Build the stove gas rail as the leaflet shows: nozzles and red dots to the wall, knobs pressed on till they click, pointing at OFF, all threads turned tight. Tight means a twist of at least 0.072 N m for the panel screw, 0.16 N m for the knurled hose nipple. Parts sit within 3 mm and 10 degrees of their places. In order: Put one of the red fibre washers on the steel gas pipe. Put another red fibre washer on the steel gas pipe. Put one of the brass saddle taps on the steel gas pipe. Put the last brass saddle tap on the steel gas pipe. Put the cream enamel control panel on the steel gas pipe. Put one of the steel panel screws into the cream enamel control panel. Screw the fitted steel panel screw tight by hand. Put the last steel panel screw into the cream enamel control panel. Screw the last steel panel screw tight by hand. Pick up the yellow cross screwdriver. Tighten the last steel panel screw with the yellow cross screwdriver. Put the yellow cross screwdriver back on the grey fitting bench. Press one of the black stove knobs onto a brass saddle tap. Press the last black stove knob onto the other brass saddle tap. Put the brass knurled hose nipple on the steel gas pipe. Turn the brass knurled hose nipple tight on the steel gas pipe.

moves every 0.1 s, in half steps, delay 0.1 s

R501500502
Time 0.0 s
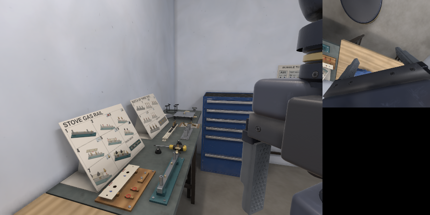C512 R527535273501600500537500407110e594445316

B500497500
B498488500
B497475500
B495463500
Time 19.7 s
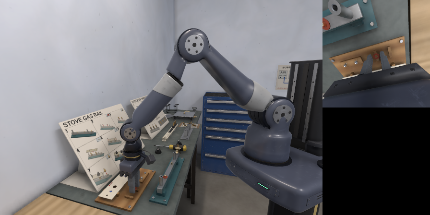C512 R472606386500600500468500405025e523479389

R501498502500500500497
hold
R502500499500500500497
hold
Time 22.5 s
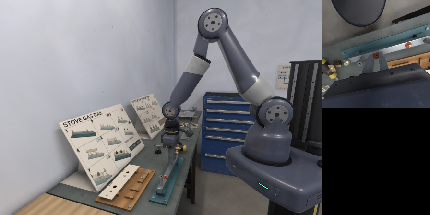C512 R509595415500600500468500405017e544459407

R499500498
hold
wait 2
R502502499
R502506499
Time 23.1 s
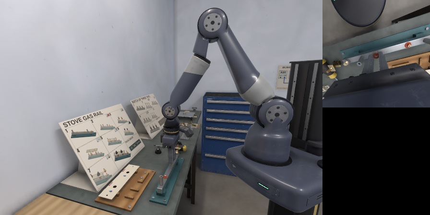C512 R509595415500600500468500405017e544460407

R500512500
R500516500
R500512500
R500508500
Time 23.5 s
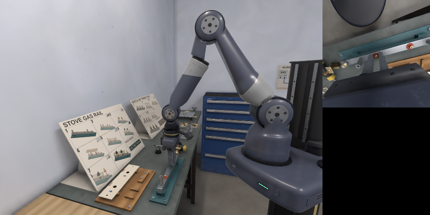C512 R509598415501600500468500405017e542461407

hold
hold
hold
R503500501501500502509
hold
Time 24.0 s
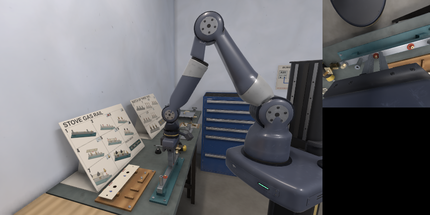C512 R509598415501600500468500405017e541462407

hold
hold
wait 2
R500490500500500500518
R502476499
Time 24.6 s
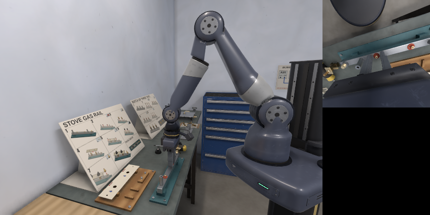C512 R509598415500600500468500405027e542461407

R502460499
R501450502500498500500
R503458514500488500500
R509474529500476500500
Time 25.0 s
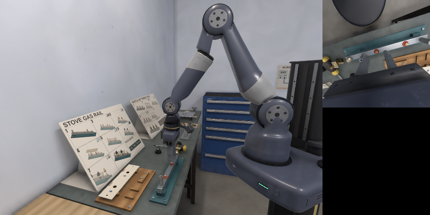C512 R509589415500600500470500405044e548457406

R512488551499456498500
R518496570500436500500
R522500583502422499500
R525500591502416499500
